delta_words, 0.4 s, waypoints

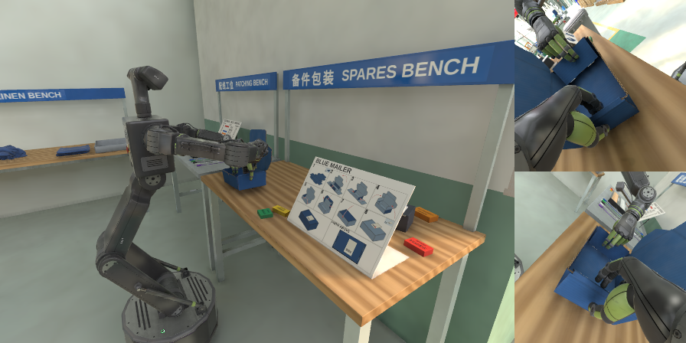R -58 446 1290, -3 100 9, -43 -9 90, 36, tips 15 23 124, 24 76 125, 7 72 126, -10 40 66, -21 39 60. L -164 496 1509, 6 100 -5, -43 8 90, 13, tips 15 -35 123, 23 -64 123, 6 -63 122, -10 -45 57, -22 -42 51. Base. Camera 543, -1 31 95, 100 3 0

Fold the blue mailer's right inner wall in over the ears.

R left 1 up 48 away 17 tipnear 2 tipright 8 close 27t501517496i499487498m500490497r500500495l501500495 L left 1 down 9 near 1 tipnear 1 ccw 1 tipleft 1 close 13t503472487i500507498m499505498r500501499l500500500 B500500500
